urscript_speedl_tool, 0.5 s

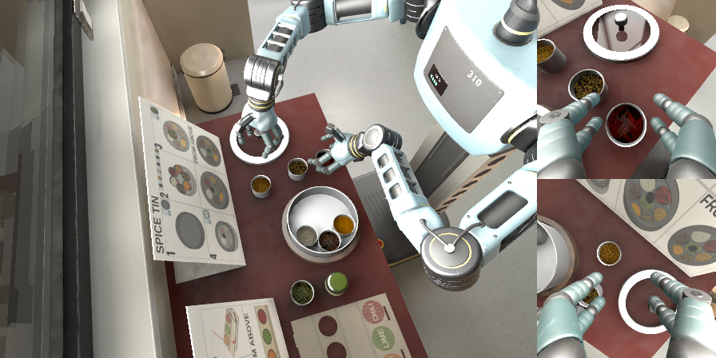R -82 764 469, -14 97 -20, -81 0 59, 61, tips 19 -38 131, 19 38 131, -19 39 131, -19 -38 131. L 98 856 482, -55 78 31, 50 0 87, 68, tips 19 42 131, 19 -42 131, -19 -42 131, -19 42 131. Base. Camera 910, -6 90 43, 100 7 0

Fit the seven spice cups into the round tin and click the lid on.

speedl(in_tool([0.000, 0.000, 0.000, 0.00, 0.00, 0.00]), a=5) # right
rq_move(116) # right
set_thumb([0.000, 0.000, 0.000]) # right
set_index([0.000, 0.000, 0.000]) # right
set_middle([0.000, 0.000, 0.000]) # right
set_ring([0.000, 0.000, 0.000]) # right
speedl(in_tool([-0.002, 0.000, 0.000, 0.00, 0.00, 0.00]), a=5) # left
rq_move(135) # left
set_thumb([0.000, -0.017, 0.000]) # left
set_index([0.000, 0.017, 0.000]) # left
set_middle([0.000, 0.017, 0.000]) # left
set_ring([0.000, -0.017, 0.000]) # left
set_base([0.000, 0.000, 0.000])
